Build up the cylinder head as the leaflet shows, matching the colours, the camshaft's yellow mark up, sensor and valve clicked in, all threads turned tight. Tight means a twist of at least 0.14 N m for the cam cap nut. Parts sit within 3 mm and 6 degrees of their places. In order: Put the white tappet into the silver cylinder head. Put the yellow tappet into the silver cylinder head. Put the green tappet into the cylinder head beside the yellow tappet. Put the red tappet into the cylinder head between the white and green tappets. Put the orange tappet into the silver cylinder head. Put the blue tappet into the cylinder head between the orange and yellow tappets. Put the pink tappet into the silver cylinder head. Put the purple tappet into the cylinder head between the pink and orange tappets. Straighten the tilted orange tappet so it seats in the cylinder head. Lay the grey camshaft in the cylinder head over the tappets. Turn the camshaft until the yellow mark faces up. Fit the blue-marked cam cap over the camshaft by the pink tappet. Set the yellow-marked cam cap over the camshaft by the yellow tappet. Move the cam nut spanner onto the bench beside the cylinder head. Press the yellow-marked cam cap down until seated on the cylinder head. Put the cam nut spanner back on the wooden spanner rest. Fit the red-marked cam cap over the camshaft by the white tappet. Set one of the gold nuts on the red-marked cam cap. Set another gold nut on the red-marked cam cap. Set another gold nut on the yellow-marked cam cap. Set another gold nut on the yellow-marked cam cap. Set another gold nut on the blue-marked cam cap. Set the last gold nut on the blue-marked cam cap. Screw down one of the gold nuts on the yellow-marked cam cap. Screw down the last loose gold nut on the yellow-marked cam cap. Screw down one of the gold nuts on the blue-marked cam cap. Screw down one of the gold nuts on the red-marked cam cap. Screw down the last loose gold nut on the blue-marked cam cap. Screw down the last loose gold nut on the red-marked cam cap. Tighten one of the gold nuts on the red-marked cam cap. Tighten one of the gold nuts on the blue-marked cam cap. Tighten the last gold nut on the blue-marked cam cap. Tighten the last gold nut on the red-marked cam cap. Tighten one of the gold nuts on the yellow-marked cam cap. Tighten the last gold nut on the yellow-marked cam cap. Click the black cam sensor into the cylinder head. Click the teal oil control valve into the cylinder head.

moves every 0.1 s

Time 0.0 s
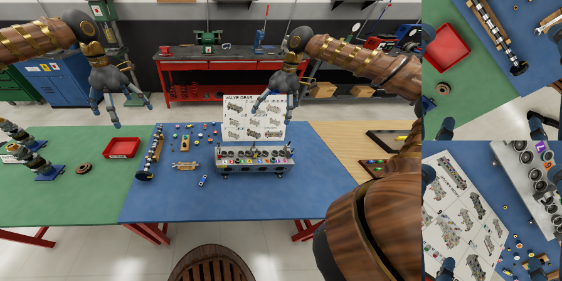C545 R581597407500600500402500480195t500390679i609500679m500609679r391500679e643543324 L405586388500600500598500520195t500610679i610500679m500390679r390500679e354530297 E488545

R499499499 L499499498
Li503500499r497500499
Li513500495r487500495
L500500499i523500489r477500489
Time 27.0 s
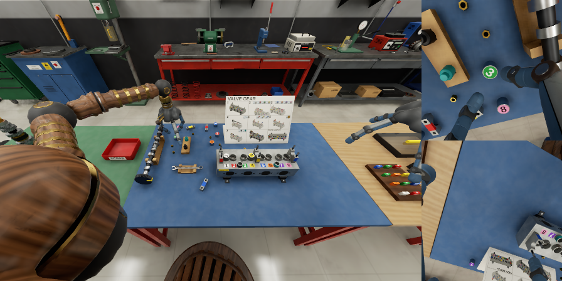C546 R660597338500600500406500535195t500390679i646500657m500609679r354500657e669543235 L441653424500600499410500457042t500531679i646500657m500469679r354500658e371571347 E520546

hold
hold
hold
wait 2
L501499499
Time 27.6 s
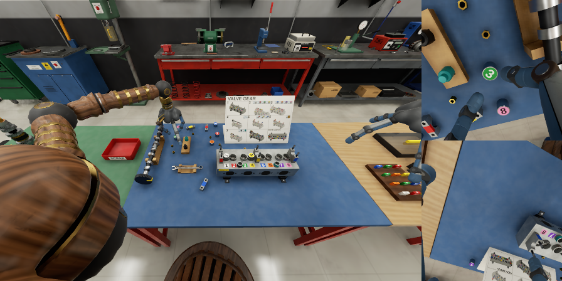C546 R660597338500600500406500535195t500390679i646500657m500609679r354500657e669543235 L441653424500600500410500456042t500531679i646500657m500469679r354500658e371571347 E520546

hold
hold
hold
L501505499t500502499m500498500
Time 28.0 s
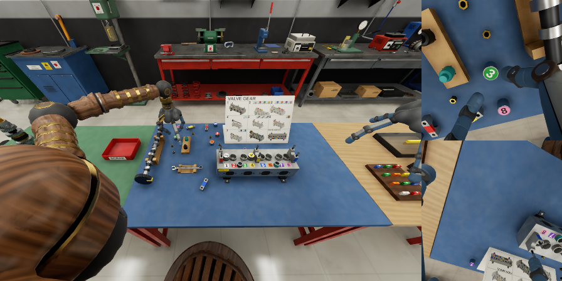C546 R660597338500600500406500535195t500390679i646500657m500609679r354500657e669543235 L441653424500600500410500456042t500531679i646500657m500469679r354500658e371571347 E520546

L501512499
L502520499500501499500t500501500
L502523499
L501520499
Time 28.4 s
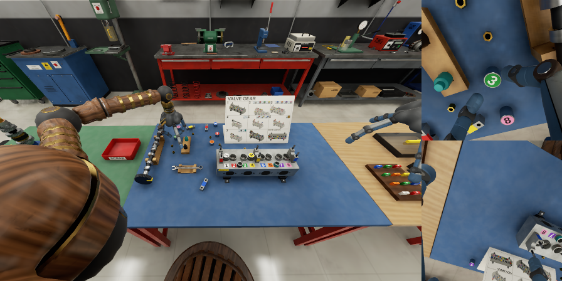C546 R660597338500600500406500535195t500390679i646500657m500609679r354500657e669543235 L442661424501600500410500457046t500533679i646500657m500467679r354500658e372576348 E520546

L500515499
L499507499
hold
hold
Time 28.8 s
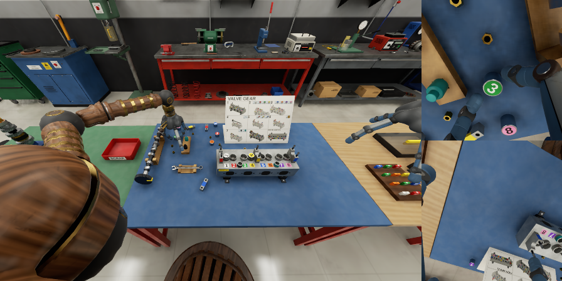C546 R660597338500600500406500535195t500390679i646500657m500609679r354500657e669543235 L442665424501600500410500457046t500533679i646500657m500467679r354500658e372579348 E520546

L500499499
Lt500497500m500502500
L500500499t500495500m500504500
Lt500495500m500504500
Lt500495500m500505500
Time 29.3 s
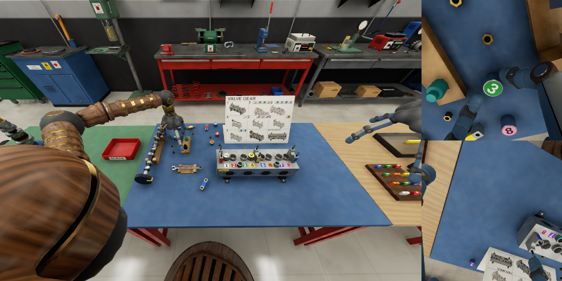C546 R660597338500600500406500535195t500390679i646500657m500609679r354500657e669543235 L442665424501600500410500457038t500528679i646500657m500470679r354500658e372579348 E520546

Lt500495500m500505500
Lt500495500m500505500
Lt500499500m500505500
Lt500501500m500505500
